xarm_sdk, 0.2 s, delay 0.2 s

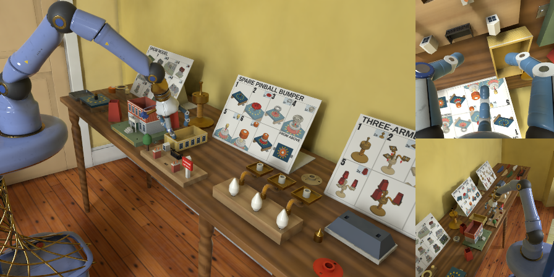R 555 -327 125, 36 2 -93, 66 70 27, 71, tips 0 -44 146, 38 22 146, -37 22 146. Base. Camera -176 -1344 701, 59 67 -44, 76 -65 4
arm.set_servo_cartesian([554.6, -327.0, 125.1, 163.6, 13.9, 132.3])
arm.set_gripper_position(425)
arm.move_thumb(0.0, -44.0, 146.5)
arm.move_index(37.6, 21.6, 146.4)
arm.move_middle(-37.4, 21.5, 146.5)
base.move(0.0, 0.0, 0.0)

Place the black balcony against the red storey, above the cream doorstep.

arm.set_servo_cartesian([549.1, -361.1, 98.5, 166.5, 20.0, 145.0])
arm.set_gripper_position(427)
arm.move_thumb(0.0, -43.8, 146.5)
arm.move_index(37.4, 22.0, 146.8)
arm.move_middle(-37.1, 21.0, 146.9)
